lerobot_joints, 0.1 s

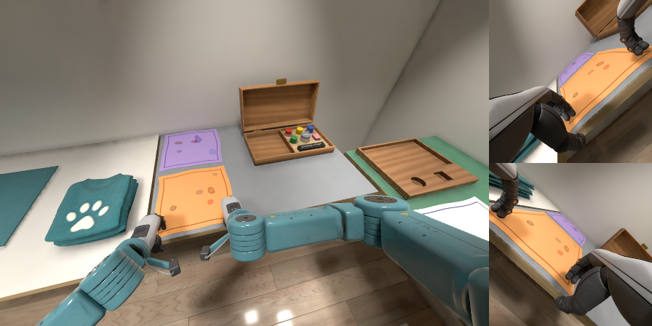R joints 58 25 -84 118 3 -93 84, 465 -50 10, 18 0 -98, 98 0 18, 37, tips 16 22 124, 21 73 125, 5 74 125. L joints 25 35 -48 128 -8 -79 58, 464 150 9, 24 0 -97, -97 0 -24, 37, tips 15 -21 124, 21 -73 125, 4 -74 125. Torso joints 245. Base. Head -14 43. Camera 174 -20 523, 70 -18 -69, -25 -97 0
{"right_j1.pos": 57.9, "right_j2.pos": 25.1, "right_j3.pos": -83.7, "right_j4.pos": 117.9, "right_j5.pos": 2.8, "right_j6.pos": -93.3, "right_j7.pos": 84.4, "right_grip.pos": 38, "right_thumb_x.pos": 15.6, "right_thumb_y.pos": 21.6, "right_thumb_z.pos": 124.3, "right_index_x.pos": 20.8, "right_index_y.pos": 72.5, "right_index_z.pos": 125.5, "right_middle_x.pos": 4.6, "right_middle_y.pos": 73.9, "right_middle_z.pos": 125.0, "left_j1.pos": 24.7, "left_j2.pos": 34.8, "left_j3.pos": -48.3, "left_j4.pos": 127.6, "left_j5.pos": -8.0, "left_j6.pos": -79.4, "left_j7.pos": 57.9, "left_grip.pos": 39, "left_thumb_x.pos": 15.3, "left_thumb_y.pos": -21.2, "left_thumb_z.pos": 124.2, "left_index_x.pos": 21.0, "left_index_y.pos": -72.7, "left_index_z.pos": 125.5, "left_middle_x.pos": 4.2, "left_middle_y.pos": -74.3, "left_middle_z.pos": 125.3, "t1.pos": 244.6, "forward.pos": 0.0, "left.pos": 0.0, "turn_left.pos": 0.0, "pan.pos": -14.3, "tilt.pos": 43.5}

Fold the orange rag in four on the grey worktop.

{"right_j1.pos": 54.1, "right_j2.pos": 25.7, "right_j3.pos": -91.6, "right_j4.pos": 119.3, "right_j5.pos": -16.3, "right_j6.pos": -94.0, "right_j7.pos": 90.6, "right_grip.pos": 37, "right_thumb_x.pos": 15.4, "right_thumb_y.pos": 21.6, "right_thumb_z.pos": 124.3, "right_index_x.pos": 20.8, "right_index_y.pos": 72.2, "right_index_z.pos": 125.5, "right_middle_x.pos": 3.6, "right_middle_y.pos": 72.2, "right_middle_z.pos": 125.0, "left_j1.pos": 15.9, "left_j2.pos": 36.4, "left_j3.pos": -51.6, "left_j4.pos": 128.3, "left_j5.pos": -28.9, "left_j6.pos": -70.2, "left_j7.pos": 66.3, "left_grip.pos": 38, "left_thumb_x.pos": 15.5, "left_thumb_y.pos": -21.0, "left_thumb_z.pos": 124.2, "left_index_x.pos": 21.0, "left_index_y.pos": -72.7, "left_index_z.pos": 125.7, "left_middle_x.pos": 4.2, "left_middle_y.pos": -72.6, "left_middle_z.pos": 125.2, "t1.pos": 244.4, "forward.pos": 0.1, "left.pos": -0.1, "turn_left.pos": 0.0, "pan.pos": -14.3, "tilt.pos": 43.5}
